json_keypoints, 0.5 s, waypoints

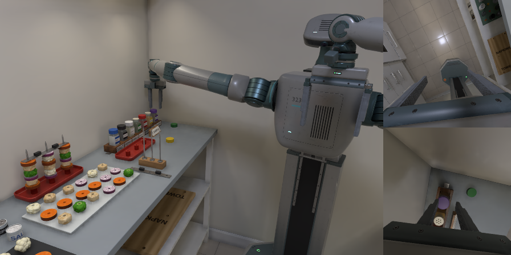R -29 -959 133, 0 0 -100, -35 94 0, 53. L 349 94 329, 0 0 -100, 0 -100 0, 128. Base. Camera 1161 208 563, -76 -56 -32, -60 80 2
{"right": {"points": [-29.0, -958.9, 253.4, -16.2, -993.7, 133.5, -42.0, -924.9, 133.3]}, "left": {"points": [349.5, 93.5, 449.2, 349.2, 19.6, 329.1, 349.2, 167.6, 329.3]}, "base": [0.0, 0.0, 0.000]}

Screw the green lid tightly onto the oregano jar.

{"right": {"points": [-95.0, -869.0, 212.5, -67.3, -897.0, 92.6, -122.8, -841.5, 92.5]}, "left": {"points": [349.4, 94.5, 449.1, 349.3, 20.5, 329.1, 349.3, 168.5, 329.1]}}
